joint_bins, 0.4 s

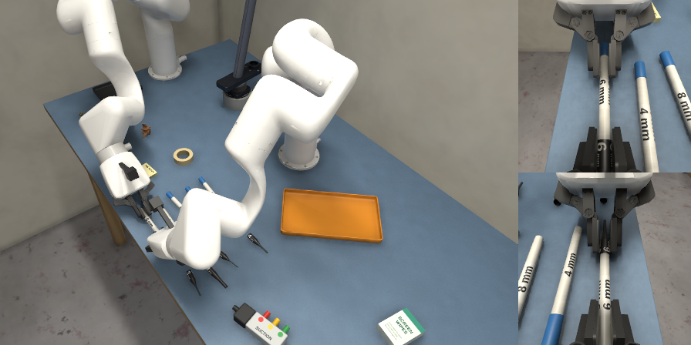R joints 25 50 24 93 90 18 -131, 528 187 829, 11 79 -60, 99 -14 0, 10. L joints -38 39 28 111 33 59 -135, 543 295 830, -11 -75 -66, -99 14 0, 13. Camera 846 886 1702, -52 -47 -72, -69 72 2

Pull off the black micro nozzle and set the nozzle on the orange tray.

128 128 128 128 128 128 128 0 126 130 126 123 125 132 127 0
